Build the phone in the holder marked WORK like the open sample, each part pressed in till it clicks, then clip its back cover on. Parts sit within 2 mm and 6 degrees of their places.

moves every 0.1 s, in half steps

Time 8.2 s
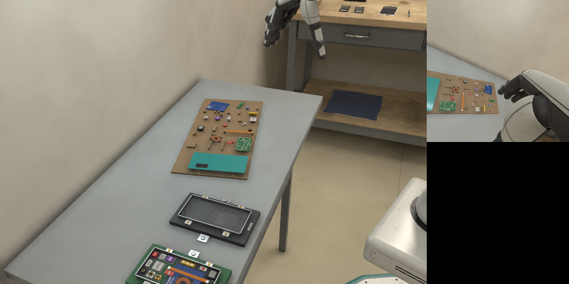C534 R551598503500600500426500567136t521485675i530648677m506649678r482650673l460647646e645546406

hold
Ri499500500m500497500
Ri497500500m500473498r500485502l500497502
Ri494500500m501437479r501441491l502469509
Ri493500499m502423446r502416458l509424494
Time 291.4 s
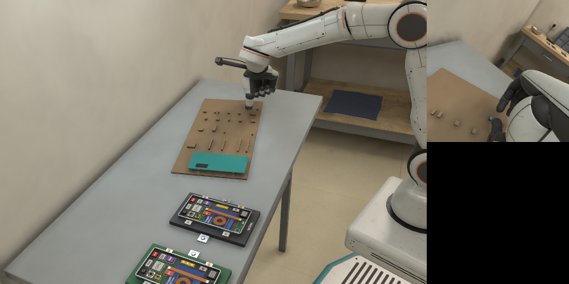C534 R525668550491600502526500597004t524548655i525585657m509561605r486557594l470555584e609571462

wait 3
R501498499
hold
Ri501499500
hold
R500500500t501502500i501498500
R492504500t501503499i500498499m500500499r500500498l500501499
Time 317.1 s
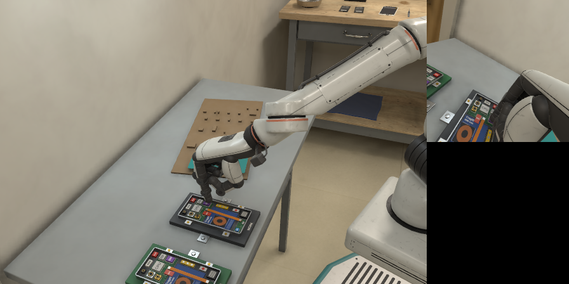C534 R491664430481598492410486542000t530563614i524568677m509562605r486557594l468555585e629566444

R501518501
R501524501
R503534500
R504544499500500497500
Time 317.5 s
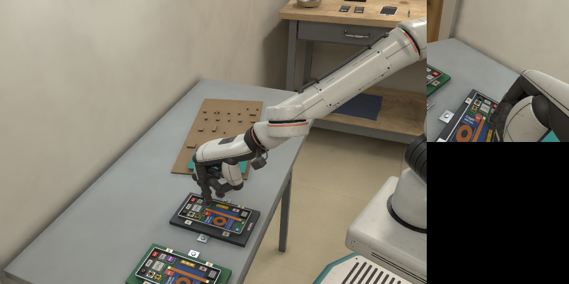C534 R491665430479598492411484542000t530563614i525565676m509562605r486557594l468555585e628566444

R506546500i500502501
R506542500
R507520499i499504501
R506496497i499505502
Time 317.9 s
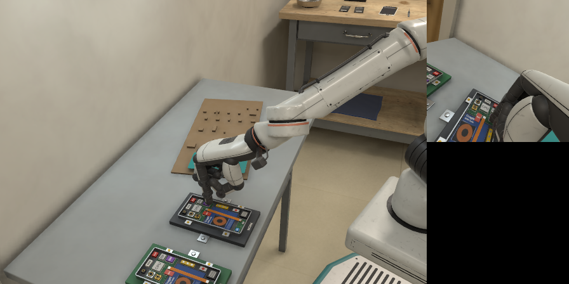C534 R491665430480598492410485542000t530562614i525566676m509562605r486557594l468555585e628566444

R503488500i499505501
R499486501i499504501
R493490504i500501500
R486494508i500499500
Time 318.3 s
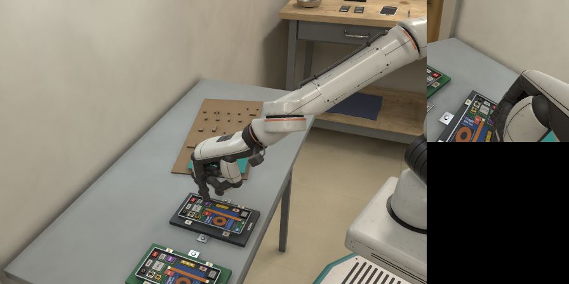C534 R490664430482598492410487542000t530563614i524570677m509562605r486557594l468555585e628566444

R482496510i500498500
R482498510i500497499
R490504507i500499500
R499510501
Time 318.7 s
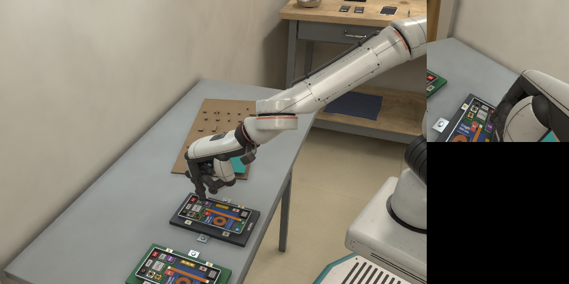C534 R487664432482598492410487542000t530562614i525565676m509562605r486557594l468555585e624566444

R503516500i500502501
R503524500
R503532500i500502501
R504544499
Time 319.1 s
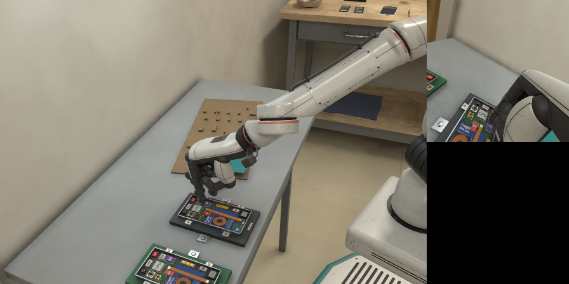C534 R486665432480598492410485542000t530563614i525565676m509562605r486557594l468555585e624566443

R504546499i499504501
R506540497
R504518499
R504496499i499505502
